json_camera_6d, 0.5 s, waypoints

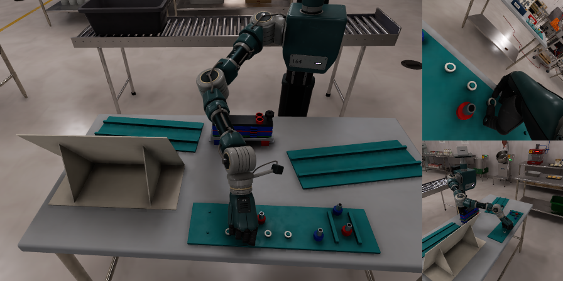R 103 264 812, 4 75 66, 6 66 -75, 7, tips 18 31 106, 18 62 108, 6 44 74, -10 40 67, -21 39 60. Base. Camera 751, -4 -75 -66
{"arm": {"position": [0.103, 0.264, 0.812], "rotation": [0.998, -0.066, 0.016, 0.056, 0.662, -0.747], "gripper": 0.007, "thumb": [0.018, 0.031, 0.106], "index": [0.018, 0.062, 0.108], "middle": [0.006, 0.044, 0.074], "ring": [-0.010, 0.040, 0.067], "little": [-0.021, 0.039, 0.060]}, "base": [0.000, 0.000, 0.000]}

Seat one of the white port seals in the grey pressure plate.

{"arm": {"position": [0.103, 0.264, 0.812], "rotation": [0.997, -0.069, 0.018, 0.059, 0.660, -0.749], "gripper": 0.000, "thumb": [0.018, 0.034, 0.105], "index": [0.018, 0.056, 0.106], "middle": [0.006, 0.044, 0.071], "ring": [-0.010, 0.040, 0.064], "little": [-0.021, 0.039, 0.057]}, "base": [0.000, 0.000, 0.000]}
